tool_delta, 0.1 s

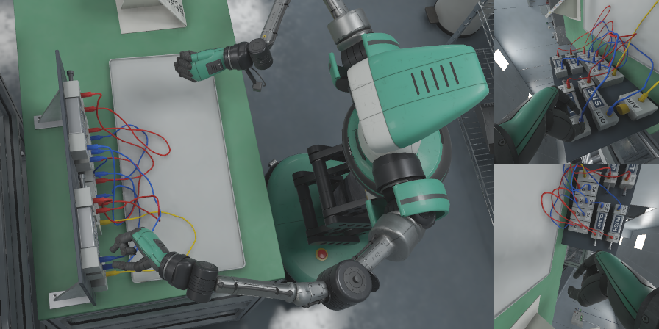R 21 1437 838, -62 53 58, -70 -3 -72, 8, tips 15 31 124, 16 64 125, 7 44 74, -10 40 66, -22 39 59. L -101 1330 294, -83 53 -17, 20 0 -98, 8, tips 15 -30 124, 15 -63 125, 7 -44 72, -10 -39 64, -22 -40 57. Base. Camera 1592, 12 93 36, 99 -13 0

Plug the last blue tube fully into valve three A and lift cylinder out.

R500500500t500499500i500501500m500500499r500500499l500499500 L500500500500500500501t500501500i500500500m500500502r500500502l501500502 B500500500
